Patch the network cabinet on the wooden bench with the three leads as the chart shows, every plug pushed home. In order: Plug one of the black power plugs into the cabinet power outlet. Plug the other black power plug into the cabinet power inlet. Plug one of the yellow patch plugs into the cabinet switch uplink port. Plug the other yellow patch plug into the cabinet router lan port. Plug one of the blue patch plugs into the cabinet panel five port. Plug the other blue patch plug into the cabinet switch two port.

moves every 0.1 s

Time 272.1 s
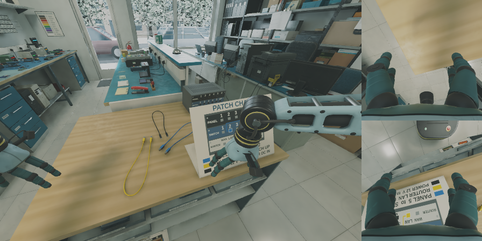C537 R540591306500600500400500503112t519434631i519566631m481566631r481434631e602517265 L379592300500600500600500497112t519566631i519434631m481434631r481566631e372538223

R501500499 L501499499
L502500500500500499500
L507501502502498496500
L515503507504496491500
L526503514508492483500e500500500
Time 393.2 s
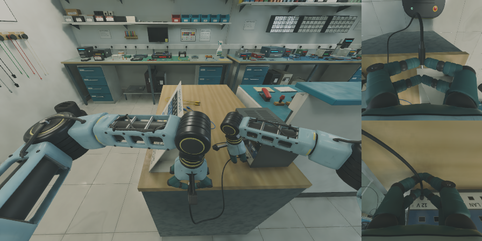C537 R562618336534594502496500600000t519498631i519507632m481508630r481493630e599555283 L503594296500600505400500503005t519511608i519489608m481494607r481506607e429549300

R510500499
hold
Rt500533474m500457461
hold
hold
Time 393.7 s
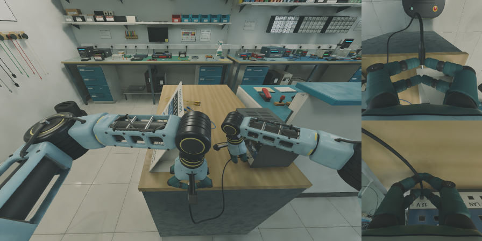C537 R563618336534594502496499600000t519498631i519507632m481508630r481492630e600555283 L503594296500600505400500503005t519511608i519489608m481494607r481506607e429549300

R510501499
R511501499
hold
hold
hold
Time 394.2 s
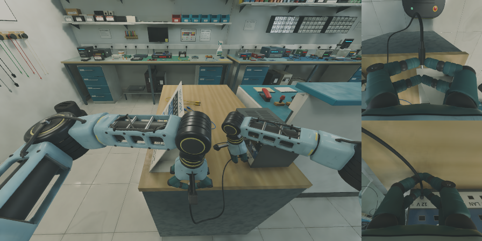C537 R563618336534594502496499600000t519498631i519507632m481508630r481492630e600555282 L504594296500600505400500503005t519511608i519489608m481494607r481506607e430549300

R508502499
R505502499
R502502499
R500502499e494497505
R500501499e496496504
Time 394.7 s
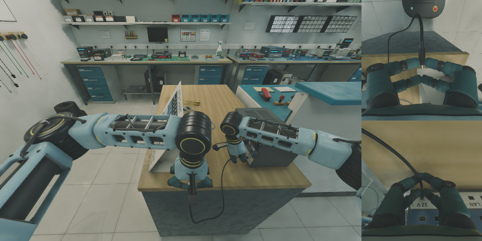C537 R562618336534594502496500600000t519498631i519507632m481508630r481493630e598555283 L503594296500600505400500503005t519511608i519489608m481494607r481506607e429549300

Re497497502
hold
hold
Rm500466468r500532470
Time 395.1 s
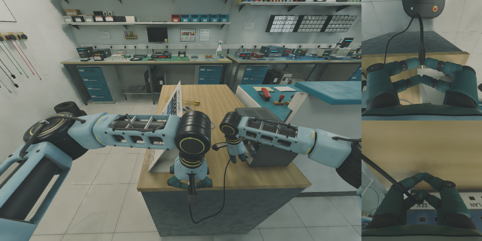C537 R561618336534594502496500600000t519498631i519507632m481500627r481502626e597554283 L503594296500600505400500503005t519511608i519489608m481494607r481506607e428549300

hold
hold
hold
hold
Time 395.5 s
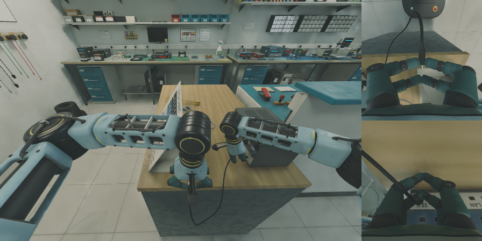C537 R561618336534594501496500600000t519498631i519507632m481500627r481502626e597554283 L503594296500600505400500503005t519511608i519489608m481494607r481506607e428549300

hold
Rm500466467
hold
hold
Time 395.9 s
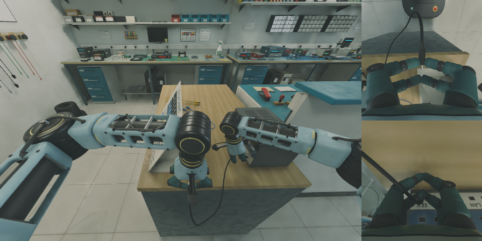C537 R561618336534594501496500600000t519498631i519507632m481500627r481502626e597554283 L503594296500600505400500503005t519511608i519489608m481494607r481506607e428549300

hold
hold
hold
hold
hold
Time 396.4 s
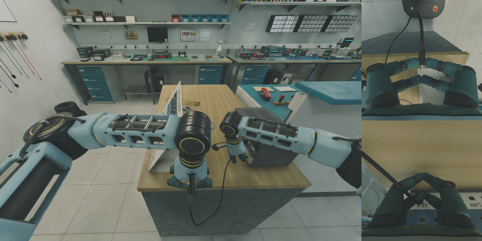C537 R561618336534594501496500600000t519498631i519507632m481501627r481502626e597554283 L503594296500600505400500503005t519511608i519489608m481494607r481506607e428549300

hold
Rm500463465
Rm500456458r500531471
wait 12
R496499499
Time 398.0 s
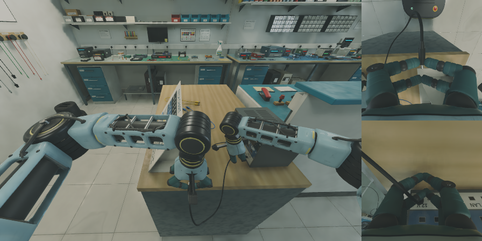C537 R561618336534594501496500600000t519498631i519507632m481509632r481503625e597554283 L503594296500600505400500503005t519511608i519489608m481494607r481506607e428549300

R493499499
R489499499500497500500
R486500499500494501500
R483500500499487502500
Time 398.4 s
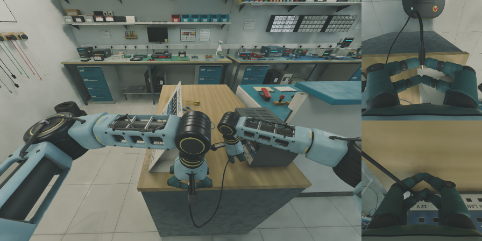C537 R558618336534594502494500600000t519498631i519507632m481509632r481503625e596554284 L503594296500600505400500503005t519511608i519489608m481494607r481506607e428549300

R482500500499482502500
R482500501499479503500
R482500500499477503500
R482500500499477503500
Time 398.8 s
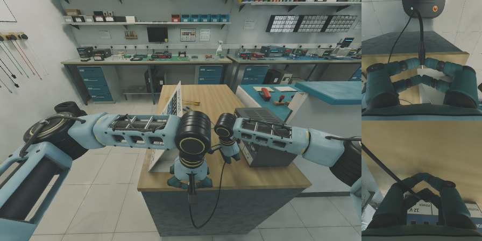C537 R553619337530595508472501596000t519498631i519507632m481509632r481503625e595554285 L503594296500600505400500503005t519511608i519489608m481494607r481506607e428549300

R483500500499477503500
R484500500499477503500
R485500501499477503500
R487501500498477503500
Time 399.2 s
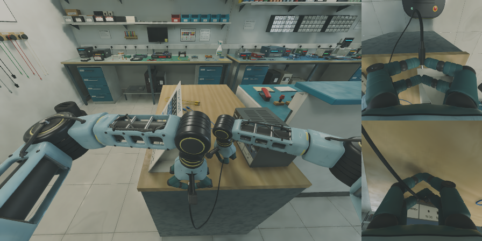C537 R547619337524596514448501585000t519498631i519507632m481509632r481503625e595555285 L503594296500600505400500503005t519511608i519489608m481494607r481506607e428549300

R488501500498477503500
R489501500498477502500e500498500
R489501500498477502500
R489501500498477502500
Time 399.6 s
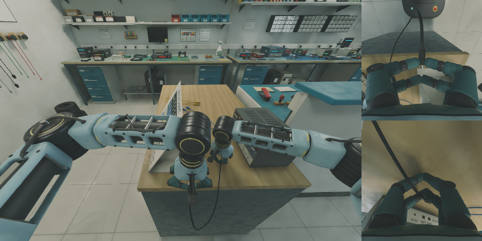C537 R543620338517597517427501568000t519498631i519507632m481509632r481503625e596555285 L503594296500600505400500503005t519511608i519489608m481494607r481506607e428549300

R490501499498478502500
R491500499499481502500
R493500499499485502500
R495499499499490501500
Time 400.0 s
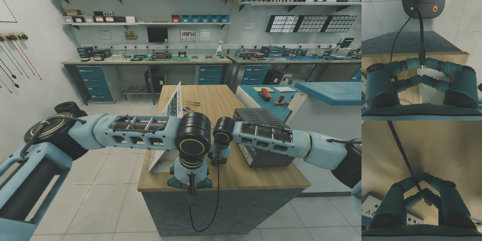C537 R540621338511598519413500550000t519498631i519507632m481509632r481503625e596556284 L503595296500600505400500503005t519511608i519489608m481494607r481506607e428549300

hold
hold
hold
hold
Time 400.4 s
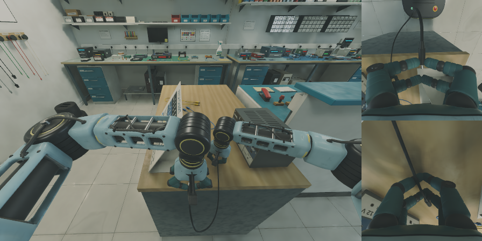C537 R540621338510598518411500546000t519498631i519507632m481509632r481503625e596556284 L503595296500600505400500503005t519511608i519489608m481494607r481506607e428549300

Rt500517488i500468478m500471481r500515490
Rt500513491i500474483m500477486r500509494
Rt500509493i500479487m500482490r500505497
Rt500509494i500481488m500483490r500504497
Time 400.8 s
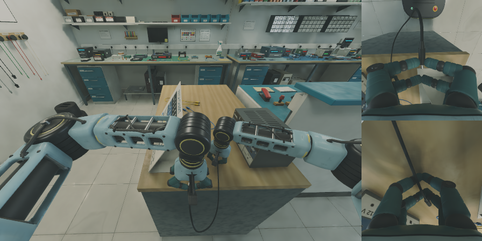C537 R540621338510598518411500546000t519496630i519506631m481510632r481502625e596556284 L503595296500600505400500503005t519511608i519489608m481494607r481506607e428549300

R500500500499498501500t500505495i500487491m500488492r500499499
R501501501497495502500t500491499i500504497m500502497r500486503
R502502502495491503500t500479501i500520501m500516501r500473506
R502503503492487503500t500477501i500524501m500520502r500472505
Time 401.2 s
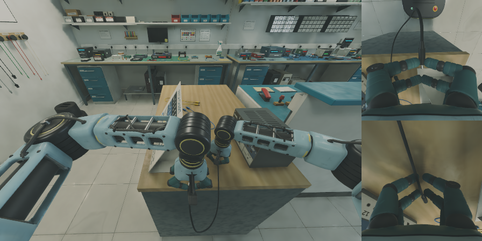C537 R540621339506599515408500540015t519483630i519514630m481515631r481486628e597556284 L503595296500600505400500503005t519511608i519489608m481494607r481506607e428549300

R502503503492486503500t500484501i500520502m500517502r500480503
R502502503493488503500i500510500m500508500r500491501
R501501501495492502500t500499501i500503500
R501500500t500501501i500499500r500500501
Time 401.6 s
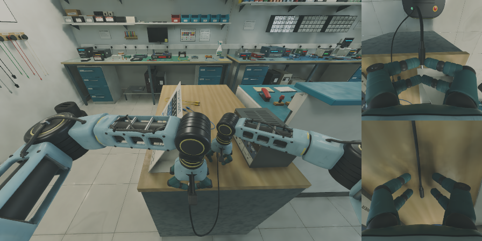C537 R541622339502600507404500528040t519472631i519528631m481527632r481473630e596557284 L503595296500600505400500503005t519511608i519489608m481494607r481506607e428549300

R500499499499498501500m500499500
Rt500502500r500501501
hold
Ri500499500m500499500r500501500
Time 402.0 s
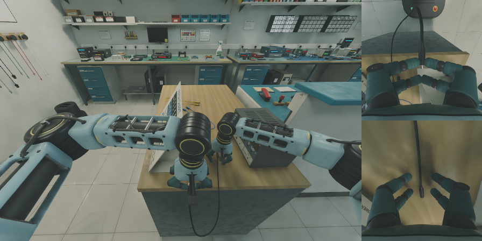C537 R541622339501600507404499527037t519474631i519526631m481526632r481473631e596557284 L503595296500600505400500503005t519511608i519489608m481494607r481506607e428549300

Rr500501500
Rt500501500i500499500m500499500r500501500
hold
Rr500501500
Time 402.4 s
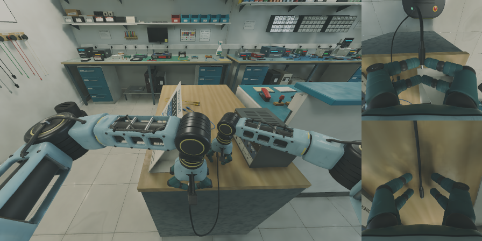C537 R541622339501600507404499527035t519475631i519526631m481526632r481475631e596557284 L503595296500600505400500503005t519511608i519489608m481494607r481506607e428549300

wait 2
R499495499t500505500i500495500m500494499r500504500
R500489498
R501479494501499501500t500505500i500495500r500504500
R503473487501498502500t500504499i500494499m500494499r500505499e513488491
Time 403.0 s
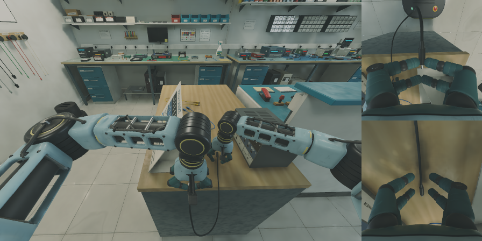C537 R541619339501600507404499527026t519479631i519521631m481521631r481478631e597556283 L503595296500600505400500503005t519511608i519489608m481494607r481506607e428549300

R509471472503494506500t500513495i500481493m500481493r500519493e527489476
R515474457504491510500t500504499i500494499m500495499r500506499e542493459 L500500499
R520478446505488514500t500497501i500503501m500503501r500498501e550498443 L505500501500499498500
R522480442505486517500 L511500503500497495500
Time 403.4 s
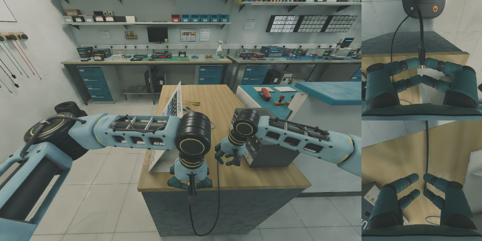C537 R545610328490599512402488518011t519485630i519512629m481512629r481487629e609553272 L503595296500600505400500503005t519511608i519489608m481494607r481506607e428549300

R523481446505485518500 L522501507500493490500
R523481451505484519500r500497501 L532502511501490485500
R524481457504484520500 L540503514501488481500
R524481461504483520500 L543504515502488479500
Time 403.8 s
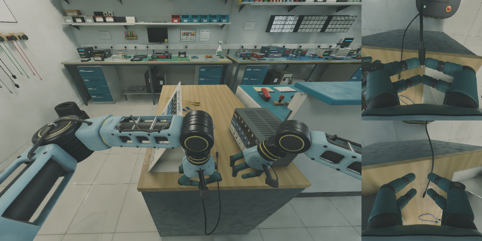C537 R552604311468593515405467499023t519480631i519519631m481519631r481481631e621554247 L513595300513599506401514493005t519511608i519489608m481494607r481506607e430552301

R524481466503483520500 L545504516503487479500
R524481471503484520500 L546504516504487479500
R524481478502484520500 L546504516505486478500t500498500i500505496
R524482485501484520500 L546505516505487478500
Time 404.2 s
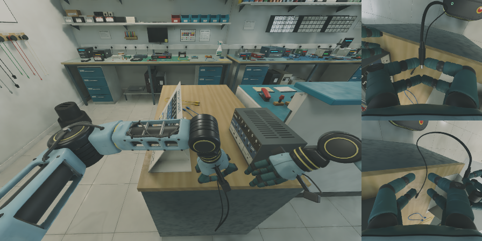C537 R560598301445583510417448481023t519480631i519519631m481519631r481481631e624554227 L529597306534593513409536480005t519511608i519489608m481494607r481506607e434557301

R522483492500484519500 L546505515506487478500
R519484498500486518500 L546504515507487478500e516513499
R514488501500489514500 L545504514508487479500t500497498i500502500m500504498r500496498
R509492501500493509500 L542504513508488481500
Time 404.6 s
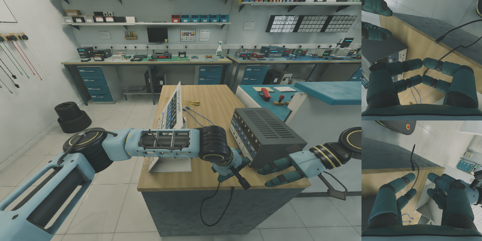C537 R566592299429570500433432469023t519480631i519519631m481519631r481481631e623554225 L545598311552582525424558470000t519509608i519494605m481494607r481506607e440561301

R504495500 L532503509506491485500t500496502i500501505m500502502r500498502
Lt500497502
Lt500496502i500502503
L500499499501499498500t500499499i500501500m500504498r500496498
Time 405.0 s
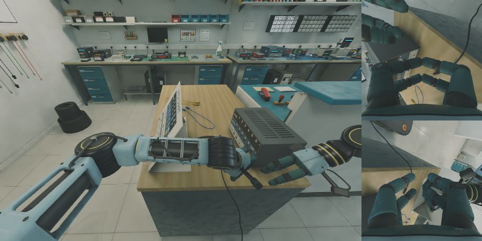C537 R567591300426567498437430467023t519480631i519519631m481519631r481481631e623554226 L553599314559573533434568467000t519507610i519494609m481493610r481506610e444564300

Lt500498498i500503499m500505497r500495497
Lt500498497i500503498
hold
Lm500504497r500496497
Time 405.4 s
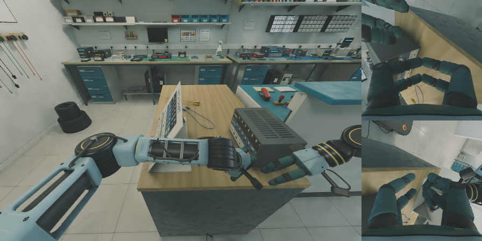C537 R567591300426567498437430467023t519480631i519519631m481519631r481481631e623554226 L553599314560573534435568467000t519507610i519494609m481494610r481506610e444564300

Li500502499r500497497
hold
Lt500498498
Lm500503497r500497497
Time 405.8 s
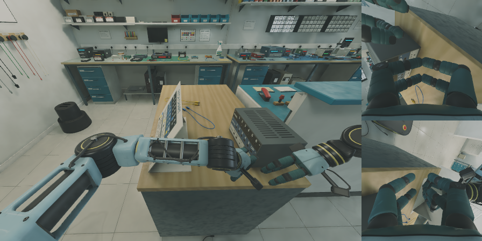C537 R567591300426567498437430467023t519480631i519519631m481519631r481481631e623554226 L553599314560573534435568467000t519507609i519494609m481494610r481506610e444564300

Lt500499498i500501498
Li500501499
Lr500498498
Lm500502498
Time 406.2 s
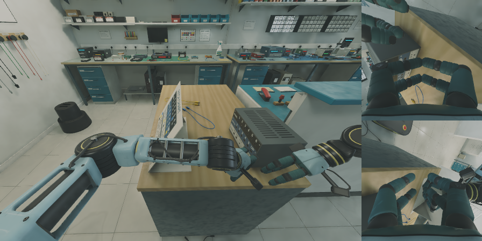C537 R567591300426567498437430467023t519480631i519519631m481519631r481481631e623554226 L553599314560573534435568467000t519507609i519494608m481494609r481506609e444564300

Lt500499499r500498498
hold
hold
Lr500498498
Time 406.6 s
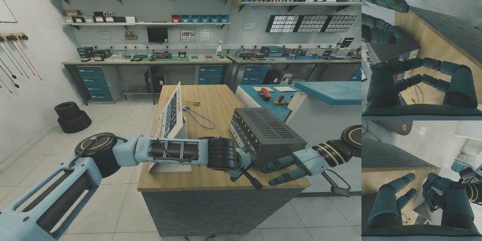C537 R567591300426567498437430467023t519480631i519519631m481519631r481481631e623554226 L553599314560573534435568467000t519507609i519494608m481494609r481506609e444564300

Lm500502498
hold
R497500499500500499500 L495499498500501501500t500499499i500500499m500501498r500499498
R493500499501501497500 L489499497499502503500t500501499i500498500m500498499r500502499
R485502499502502494500 L476500495498504506500t500504500i500495501m500494500r500506500
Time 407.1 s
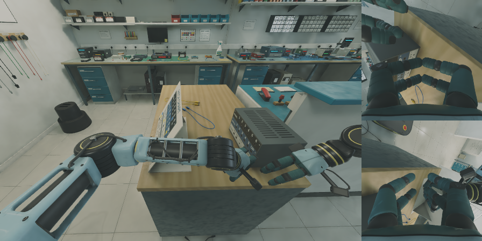C537 R567591300427568498436430467023t519480631i519519631m481519631r481481631e623554226 L552599314559574533434568468000t519507609i519494608m481493608r481507608e443564300

R476503499502504489500 L461500492497506510500i500495502m500494501r500506501
R468505499503505486500 L448501489496508513500i500496501
R463505499504506484500 L441501487496509516500m500498500r500502500
R461506499504506483500 L438501486496510517500m500501500r500499500
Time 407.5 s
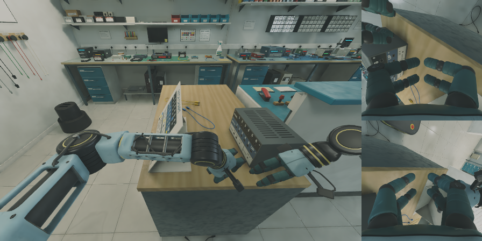C537 R558593300437578503425441469023t519480631i519519631m481519631r481481631e624553228 L537599311552582526424558471006t519511609i519489609m481488609r481512609e433562301

R461506499504507483500 L437501485496511518500m500501500r500499500e462486496
R461507499504507483500 L436502485497511518500t500499500i500501500e462485494
R461506500504507483500 L436502486497511519500m500501500r500499500
R460507499504506482500 L435502485498510519500
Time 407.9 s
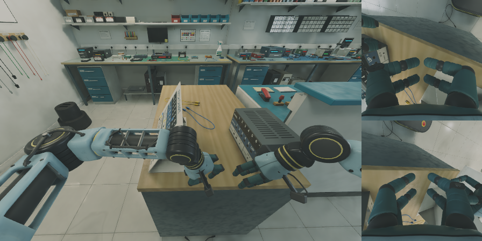C537 R546596300455589511413459473023t519480631i519519631m481519631r481481631e623553239 L517600306538591518411541480005t519511609i519489609m481489609r481511609e420558299

R461506500504506482500 L436501486498510519500
R460507500504506482500 L436502485499510519500m500501500r500499500
R460507499503507483500e467492569 L436502485499511519500
R461507499503507483500 L436502485500510519500
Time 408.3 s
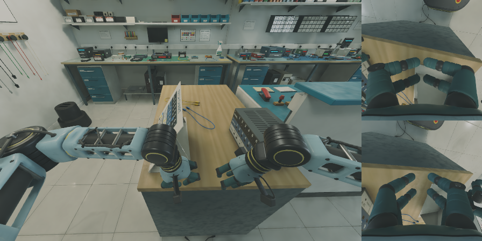C537 R533599301475596516405479478023t519480631i519519631m481519631r481481631e616552260 L495601302520597514403522490004t519510609i519490609m481490609r481510609e408555295

R462507499503507483500 L438502485500510518500
R467506499503505485500 L446501487501509516500
R475505499502504489500 L459501490500507513500
R484502499502503493500 L474501493500504509500
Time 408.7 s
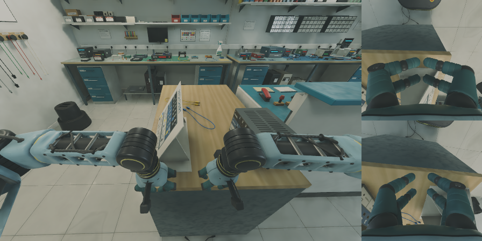C537 R523601301494598520401497484023t519480631i519519631m481519631r481481631e602549279 L477601298505599514400505501004t519510609i519490609m481490609r481510609e399553289

L487500495
hold
R500500499
L500500499
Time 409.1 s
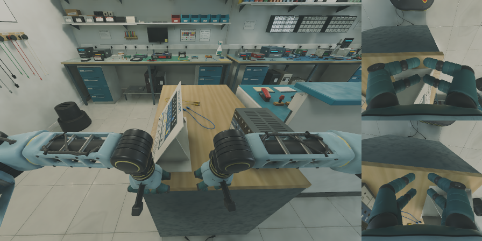C537 R521601301497598521401500486023t519480631i519519631m481519631r481481631e599548282 L473602297501599514400500502004t519510609i519490609m481490609r481510609e397552288

hold
hold
hold
B499500498
B496501491
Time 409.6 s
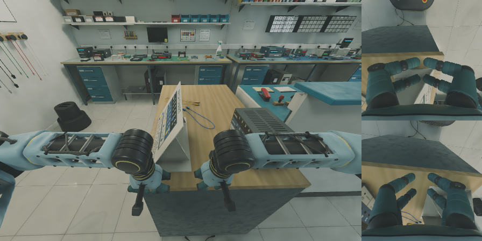C537 R521602301497598521401500486023t519480631i519519631m481519631r481481631e599548283 L473602297501599514400500502004t519510609i519490609m481490609r481510609e397552288

B491502482
B485503472
B480504462
B476506453
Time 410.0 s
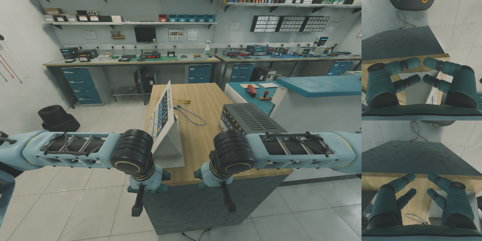C537 R521601300497598521401500486023t519480631i519519631m481519631r481481631e598548285 L473602297501599514400500502004t519510609i519490609m481490609r481510609e396552287

B472507445
B468508438
B465509431
B462510426
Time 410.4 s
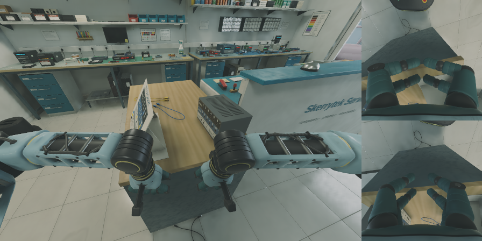C537 R521601300497598521401500486023t519480631i519519631m481519631r481481631e597548287 L473602297500599514400500502004t519510609i519490609m481490609r481510609e395552287

B460511422
B458511418
B458511416
B457512416
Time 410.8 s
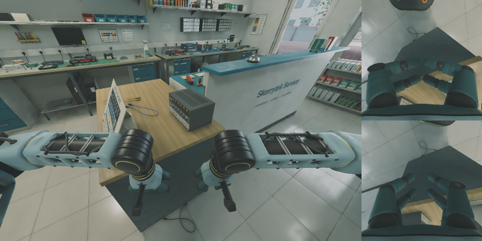C537 R521601301497598521401500486023t519480631i519519631m481519631r481481631e597549288 L473602297500599514400500502004t519510609i519490609m481490609r481510609e395552287

B457512417
B458511418
B460511421
B462510425
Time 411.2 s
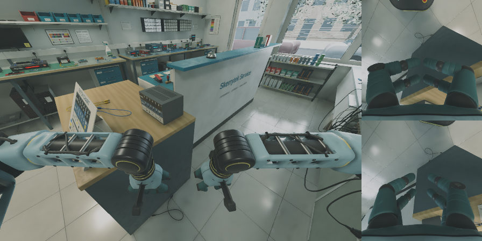C537 R521601301497598521401500486023t519480631i519519631m481519631r481481631e597549287 L473602297500599514400500502004t519510609i519490609m481490609r481510609e395552288

B465509431
B468508437
B472507444
B476506452
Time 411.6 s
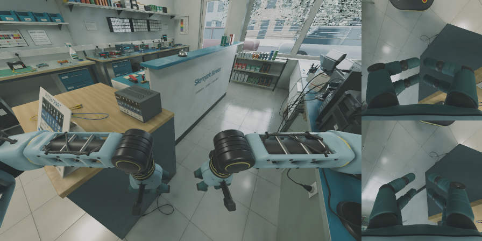C537 R521601301497598521401500486023t519480631i519519631m481519631r481481631e598549286 L473602297500599514400500502004t519510609i519490609m481490609r481510609e396552288

B480505462
B485503471
B490502480
B495501490
